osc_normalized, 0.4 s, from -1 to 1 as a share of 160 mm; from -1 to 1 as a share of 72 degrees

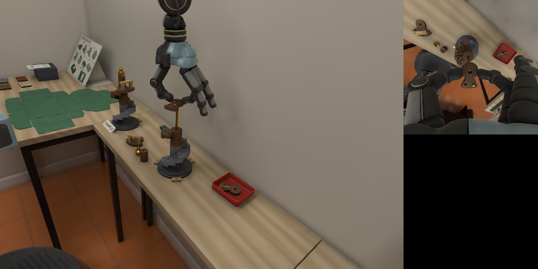R 534 -333 255, 4 -7 -100, 23 -97 7, 28, tips 0 -28 158, 30 101 174, 0 23 161, -30 95 176. Camera -22 -760 550, 74 44 -50, 55 -83 9

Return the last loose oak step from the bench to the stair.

[0.001, 0.003, -0.119, 0.000, 0.000, 0.000, 0.83, 0.000, 0.000, 0.000, 0.000, 0.000, 0.000, 0.000, 0.000, 0.000, 0.000, 0.000, 0.000]
